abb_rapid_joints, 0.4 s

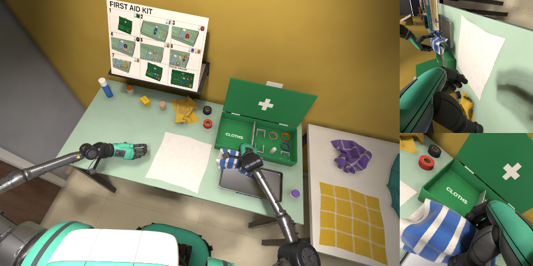R joints 58 58 -56 102 48 -66 42, 570 -262 116, 0 0 -100, 100 0 0, 59, tips 17 -2 124, 21 71 126, 4 71 126, -13 71 122, -28 89 109. L joints -47 101 32 118 -64 21 77, 487 249 125, 71 0 -70, 12 98 13, 83, tips 15 3 125, 21 -96 126, 4 -96 125, -13 -96 122, -28 -96 107. Torso joints 270. Base. Camera 154 -105 1019, 48 6 -87, 22 -97 5
T_ROB_R: MoveAbsJ [57.9,57.6,-56.1,101.9,47.6,-65.8,42.1], vmax, fine, tool0;
T_ROB_R: g_MoveTo 58.7;
T_ROB_R: Set_thumb [17.1,-2.2,124.1];
T_ROB_R: Set_index [21.1,71.5,125.6];
T_ROB_R: Set_middle [4.0,71.4,126.3];
T_ROB_R: Set_ring [-12.9,70.9,122.0];
T_ROB_R: Set_little [-27.7,89.1,109.2];
T_ROB_L: MoveAbsJ [-47.5,100.7,31.7,118.1,-64.0,20.6,76.9], vmax, fine, tool0;
T_ROB_L: g_MoveTo 83.5;
T_ROB_L: Set_thumb [14.7,2.8,124.6];
T_ROB_L: Set_index [21.2,-95.7,125.9];
T_ROB_L: Set_middle [3.9,-95.5,125.4];
T_ROB_L: Set_ring [-12.5,-96.1,121.9];
T_ROB_L: Set_little [-27.6,-95.7,106.7];
Set_torso [270.0];
Set_base [0.0,0.0,0.0];

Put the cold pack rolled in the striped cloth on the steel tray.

T_ROB_R: MoveAbsJ [58.2,59.9,-56.5,94.5,52.4,-59.6,34.5], vmax, fine, tool0;
T_ROB_R: g_MoveTo 43.7;
T_ROB_R: Set_thumb [16.9,34.8,122.0];
T_ROB_R: Set_index [20.6,53.7,120.8];
T_ROB_R: Set_middle [4.6,57.8,121.6];
T_ROB_R: Set_ring [-12.7,65.4,120.8];
T_ROB_R: Set_little [-27.6,89.8,109.0];
T_ROB_L: MoveAbsJ [-47.6,100.8,31.7,118.1,-64.0,20.5,76.8], vmax, fine, tool0;
T_ROB_L: g_MoveTo 83.4;
T_ROB_L: Set_thumb [14.7,2.8,124.7];
T_ROB_L: Set_index [21.1,-95.0,125.8];
T_ROB_L: Set_middle [3.9,-95.4,125.3];
T_ROB_L: Set_ring [-12.5,-96.3,121.9];
T_ROB_L: Set_little [-27.9,-97.5,106.4];
